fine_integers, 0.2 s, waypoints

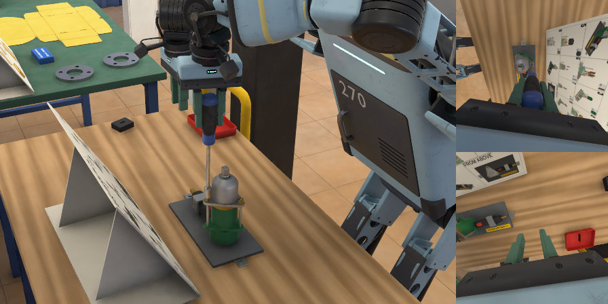R 435 -270 211, 0 0 -100, 0 -100 0, 31. L 489 4 308, 1 1 -100, 96 -26 1, 29. Base. Camera 925 925 849, -39 -76 -51, -89 45 2
43492,-26958,21113,-31383,4,-37,3105,48869,370,30792,-24961,-19065,-194,2891,0,0,0

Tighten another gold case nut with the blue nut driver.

43496,-26916,21117,-31384,0,-27,3105,49012,348,30189,-30175,-8714,-125,0,79,-19,3
